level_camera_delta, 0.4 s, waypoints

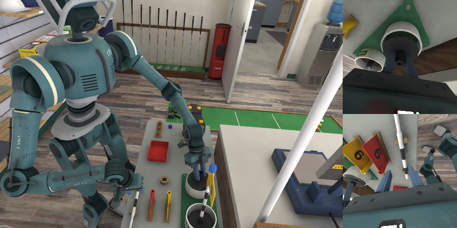R -101 763 553, 26 92 31, -97 26 4, 45. L 169 751 635, 21 94 -27, 80 0 60, 25. Base. Camera 836, 3 56 82, 100 -6 0

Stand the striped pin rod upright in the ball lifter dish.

R500500500 L500507500500500500475
